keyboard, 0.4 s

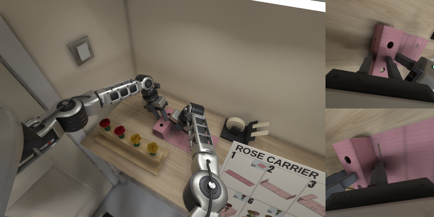R 70 635 407, -29 93 24, 81 37 -46, 0. L 9 598 443, 37 91 -18, 79 -41 -45, 37. Camera 655, 2 77 64, 100 -2 0

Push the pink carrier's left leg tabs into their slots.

R> a6 w3 L> x1
